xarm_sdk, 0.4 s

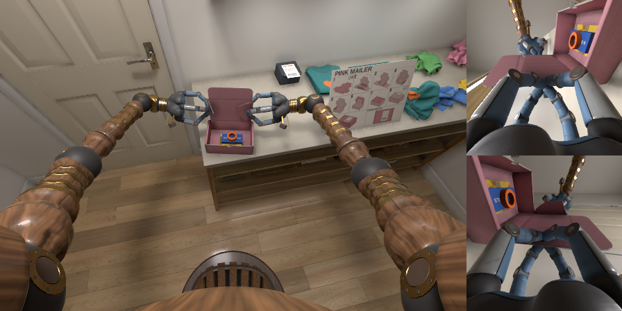R 785 -68 968, 3 98 -17, 71 10 69, 7, tips 0 -15 171, 11 -5 169, -2 11 169, -12 1 170. L 789 112 969, 2 -98 -17, -73 11 -68, 10, tips 0 16 170, 7 1 165, -2 -14 170, -9 1 166. Base. Head 0 58. Camera 107 1 1679, 53 0 -85, 0 -100 0
right.set_servo_cartesian([784.9, -68.3, 968.1, 104.1, -44.4, 168.4])
right.set_gripper_position(30)
right.move_thumb(0.0, -15.2, 171.5)
right.move_index(11.3, -5.5, 169.1)
right.move_middle(-1.6, 11.3, 169.1)
right.move_ring(-12.3, 1.1, 169.5)
left.set_servo_cartesian([789.3, 112.2, 969.4, -104.3, -45.6, -168.8])
left.set_gripper_position(44)
left.move_thumb(0.0, 15.7, 170.1)
left.move_index(7.3, 0.9, 164.8)
left.move_middle(-2.3, -14.0, 169.6)
left.move_ring(-9.1, 0.9, 165.8)
base.move(0.0, 0.0, 0.0)
head.move(-0.1, 58.0)

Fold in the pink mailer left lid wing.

right.set_servo_cartesian([784.1, -59.5, 967.6, 104.0, -44.5, 168.7])
right.set_gripper_position(0)
right.move_thumb(0.0, -9.8, 168.2)
right.move_index(1.4, 0.1, 163.5)
right.move_middle(-0.3, 1.6, 163.3)
right.move_ring(-1.9, -0.5, 163.1)
left.set_servo_cartesian([788.2, 106.8, 968.8, -104.0, -45.5, -169.4])
left.set_gripper_position(259)
left.move_thumb(0.0, 39.4, 177.8)
left.move_index(38.8, -0.2, 177.9)
left.move_middle(0.1, -42.6, 178.9)
left.move_ring(-41.0, -0.3, 178.2)
base.move(0.0, 0.1, 0.0)
